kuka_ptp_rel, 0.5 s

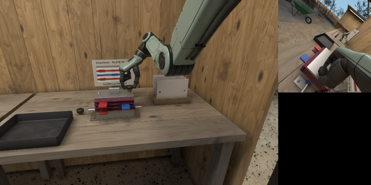R joints 59 36 68 38 -105 -87, 478 -435 985, 1 0 -100, 79 61 0, 21, tips 20 29 148, 20 84 150, 8 54 75, -14 52 67. Torso joints 764. Base. Camera 158 280 1261, 32 -87 -37, -94 -35 0

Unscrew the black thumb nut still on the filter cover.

PTP_REL {A1 0.07, A2 -0.80, A3 1.40, A4 -0.01, A5 1.09, A6 2.42}
GRIP(28.4)
SET_thumb({thumb_x -0.1, thumb_y -23.3, thumb_z 4.3})
SET_index({index_x -2.1, index_y 21.7, index_z 4.1})
SET_middle({middle_x 0.0, middle_y -0.5, middle_z 2.1})
SET_ring({ring_x 0.0, ring_y -1.0, ring_z 2.0})
